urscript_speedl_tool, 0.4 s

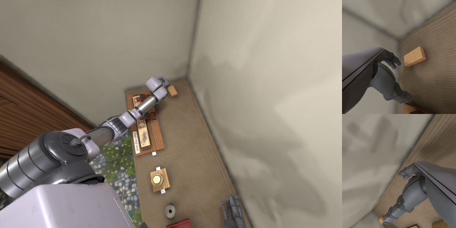R 260 650 -68, -5 8 100, 47 88 -5, 96, tips 15 -12 123, 26 105 124, 5 106 125, -16 106 122, -40 102 103. L -66 763 593, -26 94 23, -67 0 -74, 77, tips 15 -1 125, 25 -93 125, 5 -93 125, -11 -40 65, -27 -38 59. Base. Head 50 63. Camera 1651, 0 89 45, 100 0 0

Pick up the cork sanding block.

speedl(in_tool([0.000, 0.000, 0.000, 0.00, 0.00, 0.00]), a=5) # right
rq_move(0) # right
set_thumb([0.000, 0.000, 0.000]) # right
set_index([0.000, 0.000, 0.000]) # right
set_middle([0.000, 0.000, 0.000]) # right
set_ring([0.000, 0.000, 0.000]) # right
set_little([0.000, 0.000, 0.000]) # right
speedl(in_tool([0.066, -0.117, -0.018, 0.26, -0.32, 0.58]), a=5) # left
rq_move(52) # left
set_thumb([0.000, 0.000, 0.000]) # left
set_index([0.000, 0.000, 0.000]) # left
set_middle([0.000, 0.000, 0.000]) # left
set_ring([0.000, 0.000, 0.000]) # left
set_little([0.000, 0.000, 0.000]) # left
set_base([0.000, 0.000, 0.000])
set_head([0.00, 0.00])
